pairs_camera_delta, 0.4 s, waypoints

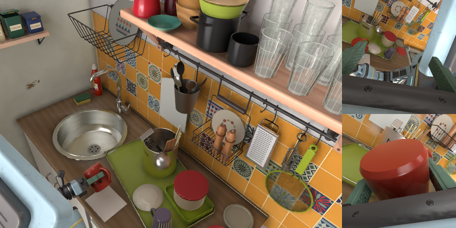R -312 260 1191, 80 -43 43, 42 -12 -90, 83. L -598 132 656, 85 -6 52, 51 32 -80, 110. Camera 1148, 7 -75 -66

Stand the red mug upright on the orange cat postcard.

R: position x=+17 y=+37 z=-26 rotation rx=-14.9 ry=+8.3 rz=-7.6 grip=-10 | L: position x=+0 y=+0 z=+0
